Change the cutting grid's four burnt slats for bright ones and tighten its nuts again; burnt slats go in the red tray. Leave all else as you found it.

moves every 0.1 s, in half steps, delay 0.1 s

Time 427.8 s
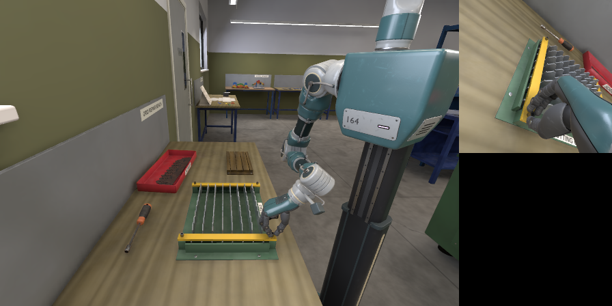C522 R536622384500600500400500506008t514535624i523557625m506559625r490543556l478541551e568583465

R502500499501410498500t501493500r500499503l500499503e408432584
R502500499501396498500t501497500i501505500r500498507l501498505
R503500497499392498500i501500501l500499503
R503500497499390498500m501501500r500500504l500500503
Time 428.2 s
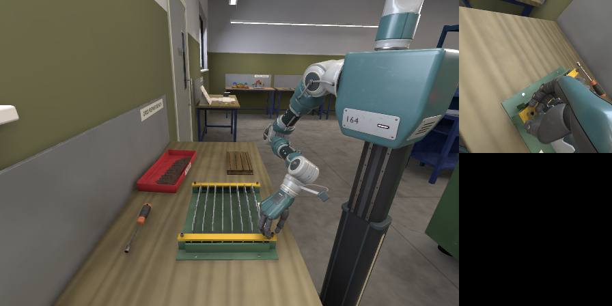C522 R537622383499600500428500430021t515529624i524566625m506564625r490540564l478540557e548567481

R504498499501390498500r500500502l500500502e389396533
R504498499501392498500r500500502
R502498499499400496500l501500501
R500498500499410496500l501500501
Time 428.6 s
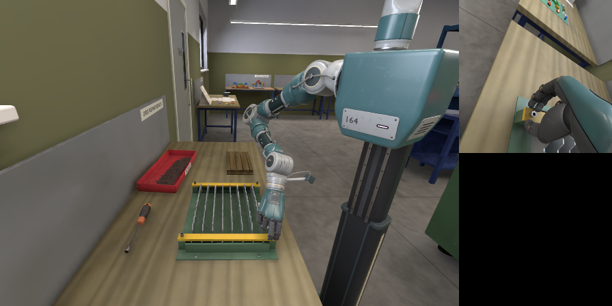C522 R538623383500600501498501400021t515529624i524565626m507565625r490541566l478540559e527548484

R499498498499418498500
R499498498499422498500l500499501
R501498498499422498500
R503498497499420498500
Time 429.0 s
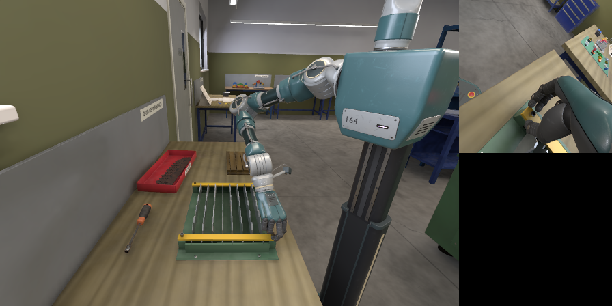C522 R537623383499600500548501412021t515529624i524565626m507565625r490541566l478539560e514540477

R504500499501412498500
R504500499501400498500
R503498497501392498500
R503498497501390498500
